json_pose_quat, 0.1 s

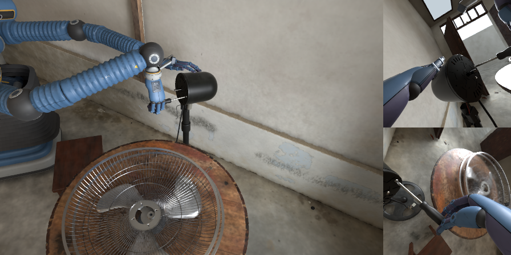R 892 -627 857, -15 44 -89, 11 -88 -46, 20, tips 13 28 144, 25 63 143, 6 63 144, -10 53 138. L 1049 -469 809, 31 -67 -68, -66 36 -66, 18, tips 62 -120 84, 31 -152 120, -15 -155 126, -22 -144 125. Camera 765 -1476 1616, 23 65 -73, 96 -29 5
{"right": {"position": [0.892, -0.627, 0.857], "rotation": [0.232, -0.969, -0.069, 0.058], "gripper": 0.020, "thumb": [0.013, 0.028, 0.144], "index": [0.025, 0.063, 0.143], "middle": [0.006, 0.063, 0.144], "ring": [-0.010, 0.053, 0.138]}, "left": {"position": [1.049, -0.469, 0.809], "rotation": [0.006, 0.400, -0.824, 0.401], "gripper": 0.018, "thumb": [0.062, -0.120, 0.084], "index": [0.031, -0.152, 0.120], "middle": [-0.015, -0.155, 0.126], "ring": [-0.022, -0.144, 0.125]}}

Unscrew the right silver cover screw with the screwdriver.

{"right": {"position": [0.895, -0.624, 0.859], "rotation": [0.100, -0.990, -0.075, 0.064], "gripper": 0.005, "thumb": [0.017, 0.054, 0.141], "index": [0.021, 0.042, 0.135], "middle": [0.005, 0.051, 0.138], "ring": [-0.009, 0.052, 0.137]}, "left": {"position": [1.040, -0.474, 0.791], "rotation": [0.032, 0.410, -0.833, 0.370], "gripper": 0.003, "thumb": [0.062, -0.121, 0.084], "index": [0.030, -0.129, 0.135], "middle": [-0.021, -0.139, 0.135], "ring": [-0.016, -0.131, 0.133]}}
